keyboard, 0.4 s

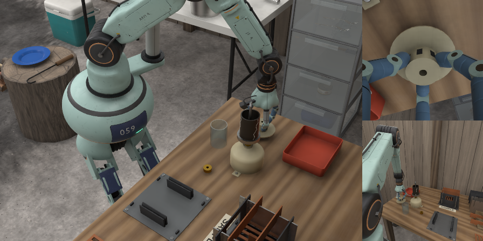R 241 940 1136, 0 100 1, 0 -1 100, 34, tips 0 -26 146, 22 13 146, -22 13 146. Base. Camera 989, -3 63 78, 100 4 0

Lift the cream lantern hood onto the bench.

> f12 x15
